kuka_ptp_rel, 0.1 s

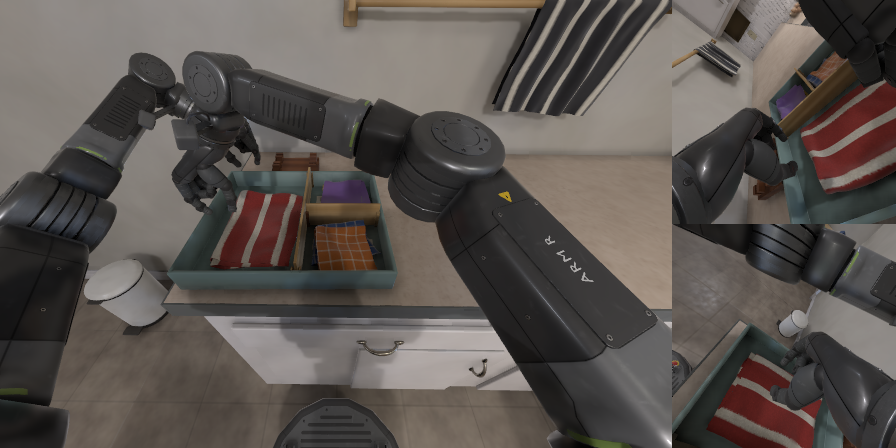R joints 107 -15 -84 52 110 -73 -21, 431 237 147, 0 -14 -99, 1 99 -14, 21, tips 15 21 124, 15 72 126, 6 44 75, -10 41 66, -22 39 59. L joints 93 31 -59 42 110 -93 -77, 615 235 147, 16 -15 -98, 1 99 -15, 21, tips 15 -22 124, 16 -72 125, 6 -43 74, -10 -40 66, -22 -40 59. Torso joints 302. Base. Head 0 42. Camera 94 8 431, 72 0 -70, 0 -100 1

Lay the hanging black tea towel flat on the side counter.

R: GRIP(21.6)
L: GRIP(20.6)
SET_base({forward 0.0, left -16.2, turn_left -0.05})
